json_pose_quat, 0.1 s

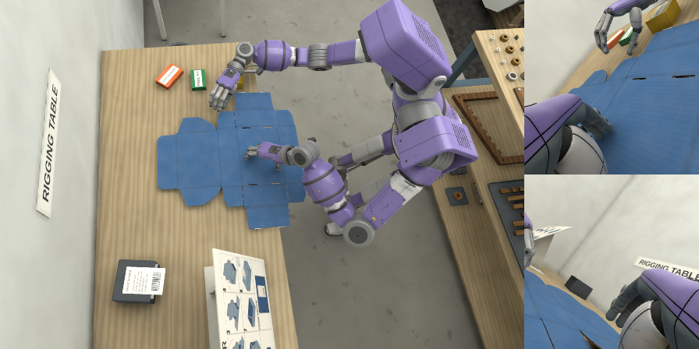R 627 -191 906, 39 61 -69, 38 57 73, 46, tips 15 16 124, 21 77 125, 4 77 125, -12 78 122. L 492 34 880, 17 1 -98, -80 58 -13, 95, tips 15 8 124, 21 -101 125, 4 -101 125, -12 -102 122. Base. Camera 647 596 2108, -10 -38 -92, -99 12 6
{"right": {"position": [0.627, -0.191, 0.906], "rotation": [0.109, 0.261, 0.880, 0.381], "gripper": 0.046, "thumb": [0.015, 0.016, 0.124], "index": [0.021, 0.077, 0.125], "middle": [0.004, 0.077, 0.125], "ring": [-0.012, 0.078, 0.122]}, "left": {"position": [0.492, 0.034, 0.880], "rotation": [0.079, -0.457, 0.885, -0.035], "gripper": 0.095, "thumb": [0.015, 0.008, 0.124], "index": [0.021, -0.101, 0.125], "middle": [0.004, -0.101, 0.125], "ring": [-0.012, -0.102, 0.122]}, "base": [0.000, 0.000, 0.000]}

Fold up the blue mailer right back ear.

{"right": {"position": [0.626, -0.176, 0.899], "rotation": [0.108, 0.256, 0.881, 0.383], "gripper": 0.047, "thumb": [0.014, 0.016, 0.124], "index": [0.021, 0.077, 0.126]}, "left": {"position": [0.491, 0.034, 0.876], "rotation": [0.092, -0.456, 0.884, -0.042], "gripper": 0.094, "ring": [-0.012, -0.101, 0.122]}}
